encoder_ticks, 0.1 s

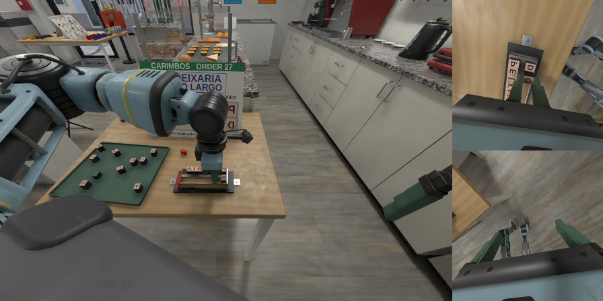R joints 138 52 -80 123 -68 104 -106, 400 -220 215, 0 0 -100, 0 -100 0, 110. L joints -46 137 76 120 95 -81 8, 443 171 68, 1 0 -100, -92 -39 -1, 19. Torso joints 338. Base. Camera 211 33 441, 64 29 -71, 41 -91 0
3618,2640,1143,3444,1270,3229,844,110,1528,3607,2917,3408,3130,1126,2138,19,338,0,0,2048

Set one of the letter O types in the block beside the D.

3618,2640,1143,3444,1270,3229,844,110,1525,3612,2914,3403,3127,1130,2144,13,338,0,0,2048
